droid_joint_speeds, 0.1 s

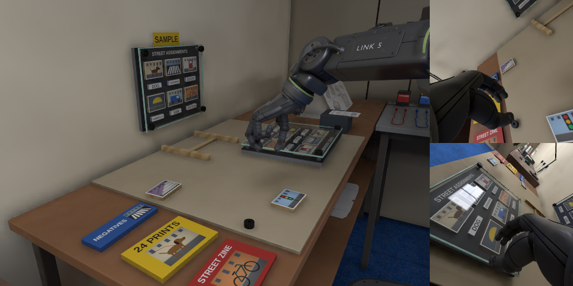R joints 93 78 -113 99 122 -48 -64, 452 -334 96, -1 0 -100, 39 92 0, 26, tips 12 20 104, 20 59 105, 5 59 105, -9 34 55, -18 33 50. L joints 99 80 -107 123 57 -57 54, 481 321 171, 0 0 -100, -100 0 0, 25, tips 12 -20 104, 20 -58 106, 5 -59 105, -8 -34 55, -18 -33 50. Torso joints 724. Base. Camera 391 951 394, 30 -90 -32, -95 -31 -2

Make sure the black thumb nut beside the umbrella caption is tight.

[-0.14, -0.60, -0.02, -0.94, 0.50, -0.12, -0.48, 0.67, 0.000, 0.000, 0.000, 0.000, 0.000, 0.000, 0.000, 0.000, 0.000, 0.000, 0.000, 0.000, 0.000, 0.000, 0.000, 0.00, 0.01, 0.00, 0.01, 0.00, 0.00, 0.00, 0.69, 0.000, 0.000, 0.000, 0.000, 0.000, 0.000, 0.000, 0.000, 0.000, 0.000, 0.000, 0.000, 0.000, 0.000, 0.000, 0.001, 0.000, 0.000, 0.00]
